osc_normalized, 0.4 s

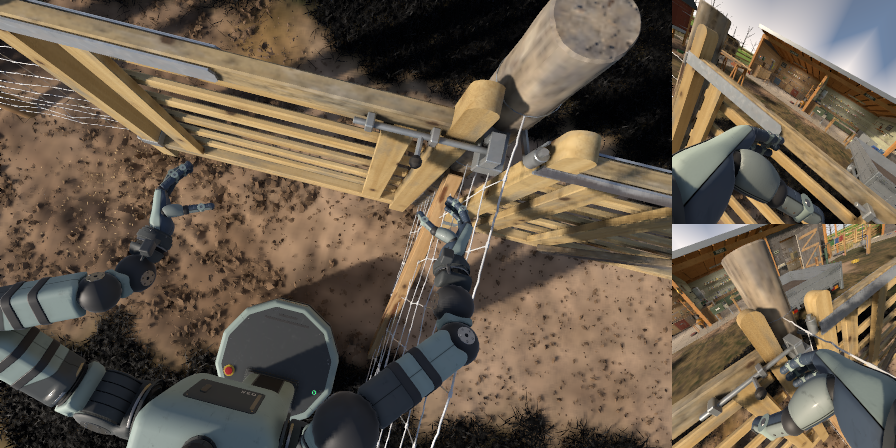R 596 -321 1243, 63 66 -40, 61 -74 -27, 60, tips 13 3 105, 18 76 105, 3 76 105, -10 76 102. L 525 150 1250, 69 -70 -18, -70 -71 9, 81, tips 13 10 103, 18 -89 104, 3 -89 105, -11 -90 102. Camera 421 -159 2047, 12 3 -99, 24 -97 0

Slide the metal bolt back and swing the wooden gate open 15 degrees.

[0.359, 0.061, -0.249, -0.304, 0.079, -0.103, -0.49, 0.000, 0.000, 0.000, 0.000, 0.000, 0.000, 0.000, 0.000, 0.000, 0.000, 0.000, 0.000, 0.000, 0.000, 0.000, 0.000, 0.000, 0.000, -1.00, 0.000, 0.000, 0.000, 0.000, 0.000, 0.000, 0.000, 0.000, 0.000, 0.000, 0.000, 0.000]
